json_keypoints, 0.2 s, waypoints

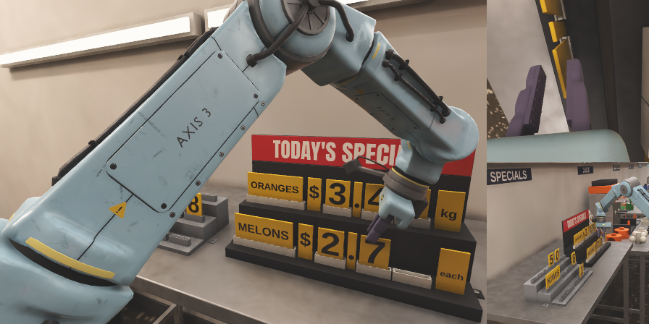R 556 -238 115, 0 41 -91, 100 -1 0, 22. Base. Camera 30 -233 357, 87 44 -22, 44 -90 -3
{"arm": {"points": [555.7, -287.6, 224.3, 534.8, -238.1, 115.0, 576.8, -238.4, 114.9]}, "base": [0.0, 0.0, 0.000]}

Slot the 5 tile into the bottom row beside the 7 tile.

{"arm": {"points": [558.6, -267.5, 262.4, 537.8, -218.2, 153.0, 579.8, -218.5, 152.9]}, "base": [0.0, -0.2, 0.000]}
